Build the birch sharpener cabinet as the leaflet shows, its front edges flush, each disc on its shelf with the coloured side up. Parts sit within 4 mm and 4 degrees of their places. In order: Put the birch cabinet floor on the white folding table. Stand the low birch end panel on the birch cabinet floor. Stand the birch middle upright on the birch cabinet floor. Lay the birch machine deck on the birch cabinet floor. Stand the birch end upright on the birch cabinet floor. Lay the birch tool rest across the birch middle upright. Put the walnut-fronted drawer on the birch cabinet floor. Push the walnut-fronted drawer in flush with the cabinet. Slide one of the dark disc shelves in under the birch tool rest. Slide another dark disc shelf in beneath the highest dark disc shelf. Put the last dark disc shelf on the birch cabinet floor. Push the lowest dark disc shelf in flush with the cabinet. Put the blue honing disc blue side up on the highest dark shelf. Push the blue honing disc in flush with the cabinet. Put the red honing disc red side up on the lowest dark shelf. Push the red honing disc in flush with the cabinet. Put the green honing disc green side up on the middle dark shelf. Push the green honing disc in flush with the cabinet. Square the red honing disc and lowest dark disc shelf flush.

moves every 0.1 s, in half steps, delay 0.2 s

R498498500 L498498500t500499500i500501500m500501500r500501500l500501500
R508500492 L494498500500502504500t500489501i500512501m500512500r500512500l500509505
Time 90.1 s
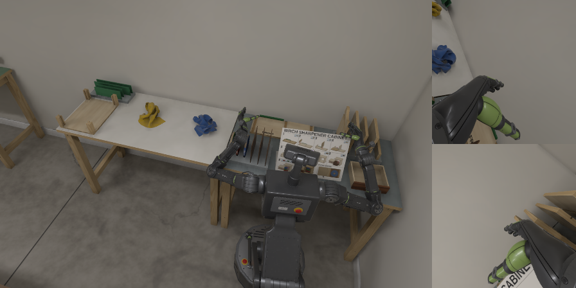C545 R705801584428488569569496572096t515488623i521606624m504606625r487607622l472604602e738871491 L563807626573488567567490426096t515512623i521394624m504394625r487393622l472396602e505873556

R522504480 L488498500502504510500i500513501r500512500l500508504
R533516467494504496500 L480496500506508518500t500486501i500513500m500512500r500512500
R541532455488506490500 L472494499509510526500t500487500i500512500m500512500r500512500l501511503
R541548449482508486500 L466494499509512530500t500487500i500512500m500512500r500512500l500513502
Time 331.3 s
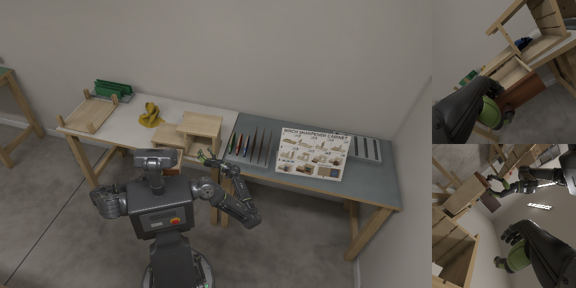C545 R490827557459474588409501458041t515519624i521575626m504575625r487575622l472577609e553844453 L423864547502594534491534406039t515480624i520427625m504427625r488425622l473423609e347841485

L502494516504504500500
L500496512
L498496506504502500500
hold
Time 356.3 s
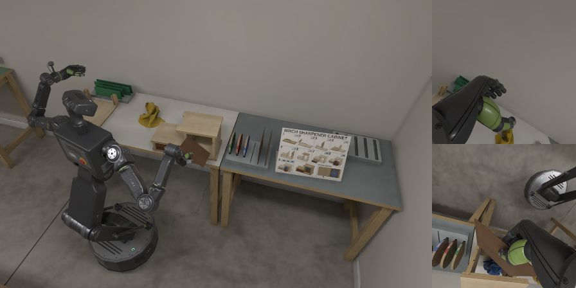C545 R471819541550537578472592475000t512538624i518553624m503549624r488545619l473548609e422819460 L286766677594526523524500403060t515490624i521415626m504416626r487415622l472413609e216818613

R498492512482480476500
R498492512482482476500i497488494
R498494508486484482500i494494497
R498494506492488488500
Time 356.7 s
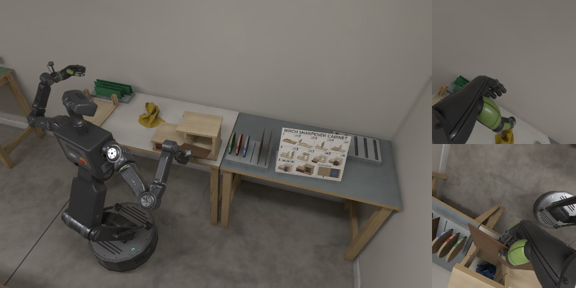C545 R470818544544540581494591458000t512536624i526549623m503549624r489548619l473548609e424816461 L286766677594526523524500403060t515490624i521415626m504416626r487415622l472413609e216818613

Rt499534483i497489495
Rt500534483i498487494r500496497
R500498500500500500500
hold
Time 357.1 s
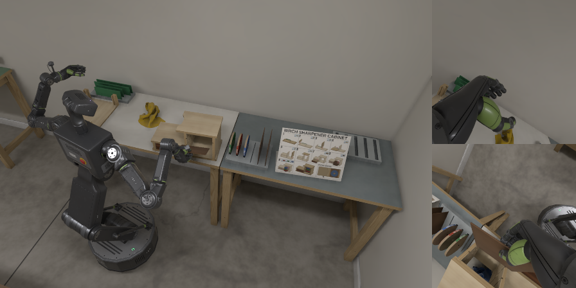C545 R470817545541542581507587452000t510537624i521552624m503550625r489547619l473548609e425815461 L286766677594526523524500403060t515490624i521415626m504416626r487415622l472413609e216818613

R502500502
R506502510506502498500t502534483i499486494
R508502520512502494500
R510502522512502492500e498514504
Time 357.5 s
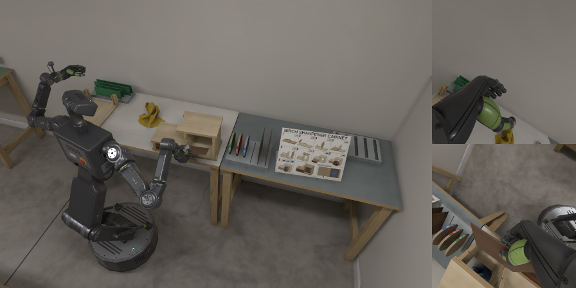C545 R470817545541542581507587451000t510537624i521552624m503550625r488547618l473548609e426815462 L286766677594526523524500403060t515490624i521415626m504416626r487415622l472413609e216818613

R510502522512502494500e500516506
R506502514e500510504
Rt503534483r501497499
hold
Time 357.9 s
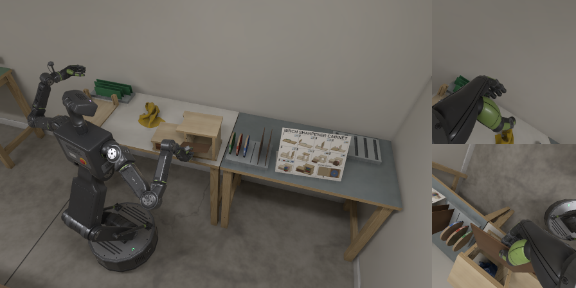C545 R472817550544533583511590458000t510537624i519552624m503550625r488547618l473548609e425817462 L286766677594526523524500403060t515490624i521415626m504416626r487415622l472413609e216818613

hold
Rt504534483
hold
R502500500
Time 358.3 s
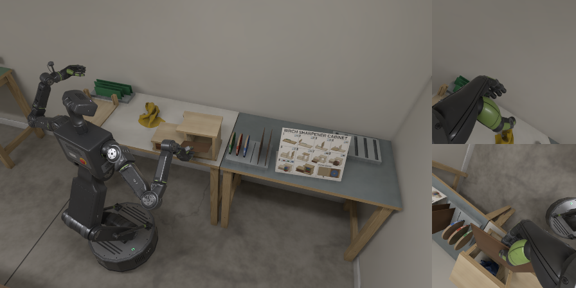C545 R473818551544532584511591459000t510537624i519552624m503550625r488547619l473548609e425817462 L286766677594526523524500403060t515490624i521415626m504416626r487415622l472413609e216818613

Rt505534483
hold
hold
R500498500500502498500
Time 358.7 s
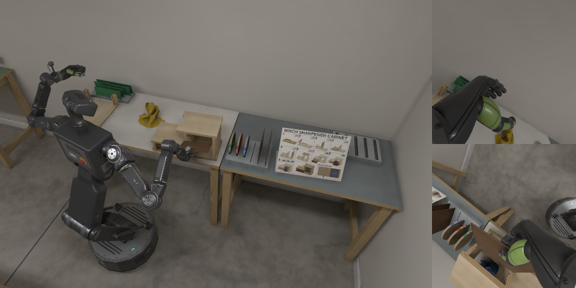C545 R473818550544533584511591459000t511537624i519552624m503550625r488547619l473548609e425817462 L286766677594526523524500403060t515490624i521415626m504416626r487415622l472413609e216818613

R500498500502504496500
Rt506535483
hold
hold
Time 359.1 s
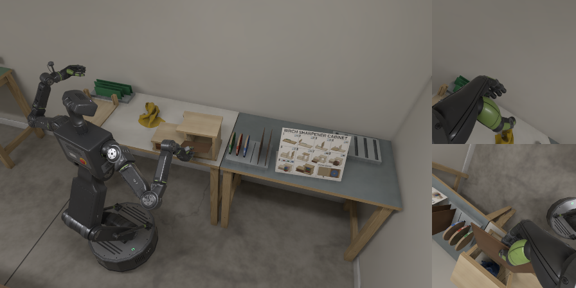C545 R473818550546532583511591459000t511537624i519552624m503550624r488547619l473548609e425817462 L286766677594526523524500403060t515490624i521415626m504416626r487415622l472413609e216818613

R500498508498500500500
R502496514
R502496514
R502500512t507535482r500498499
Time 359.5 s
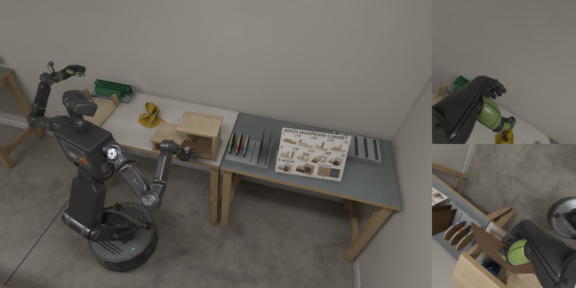C545 R473818551546532583512590459000t512538624i519552624m503550625r488547619l473548609e426817463 L286766677594526523524500403060t515490624i521415626m504416626r487415622l472413609e216818613

R502508504506500498500
R500516496512500498500
R498522490516500498500
R498524488520500496500
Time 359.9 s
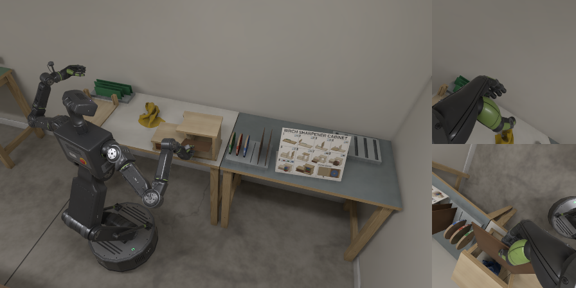C545 R474818553546531583512591460000t512538624i519552624m503549624r488547618l473548609e427816463 L286766677594526523524500403060t515490624i521415626m504416626r487415622l472413609e216818613

R498530488522500496500
R498534488524500496500
R498536490526500495500
R500536492526500495500
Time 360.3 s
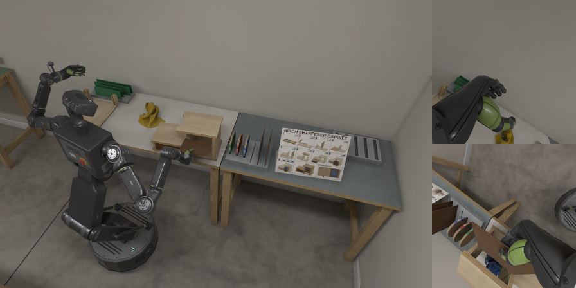C545 R473824551547518586514595473000t512538624i519552625m503549624r488547618l473548609e416826459 L286766677594526523524500403060t515490624i521415626m504416626r487415622l472413609e216818613

R500538494526500497500
R500538494524500498500e436538501
R502534496520500496500t508535482r500499500e448528503
R502528498516500498500
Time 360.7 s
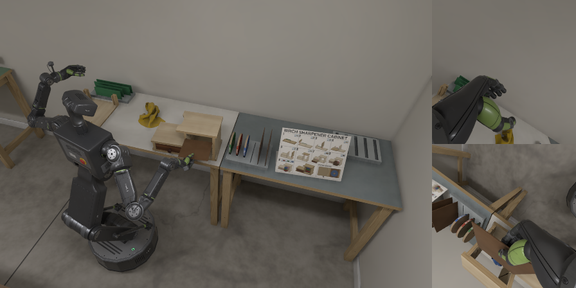C545 R473832550547499588517598492000t512538624i519552625m503549624r488547618l473548609e400837458 L286766677594526523524500403060t515490624i521415626m504416626r487415622l472413609e216818613

R500514500510500500500
hold
hold
R502502504500500498500
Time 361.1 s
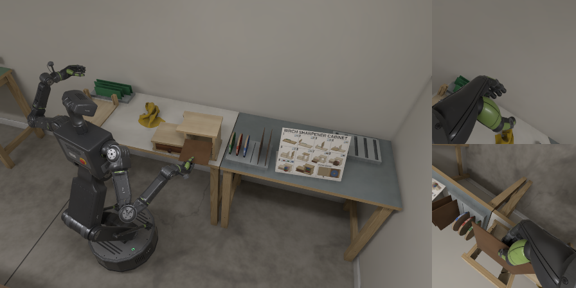C545 R473837549547487587519598504000t513538624i519552625m503549624r488547619l473548609e392842459 L286766677594526523524500403060t515490624i521415626m504416626r487415622l472413609e216818613

R502504504502500496500
R502504504502502496500
R500504504
R500502504500500498500
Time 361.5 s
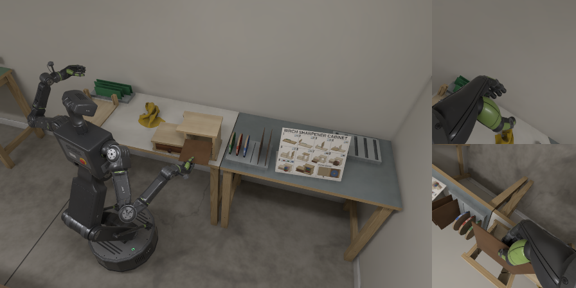C545 R473838550547486587521598505000t513538624i519552625m503549624r488547619l473548609e391844460 L286766677594526523524500403060t515490624i521415626m504416626r487415622l472413609e216818613

hold
hold
hold
R500500502502502498500
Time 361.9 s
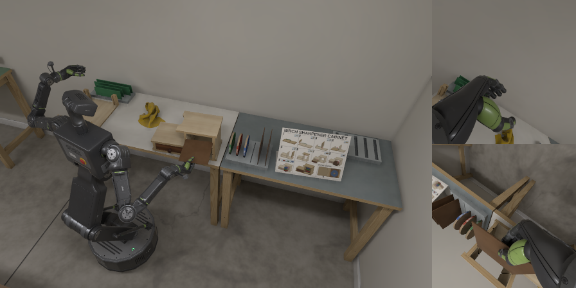C545 R473838550548485587522597505000t513538624i519552625m503549624r488547619l473548609e391844460 L286766677594526523524500403060t515490624i521415626m504416626r487415622l472413609e216818613

hold
R498500502500502500500
R498498502
hold
R500498502500502500500
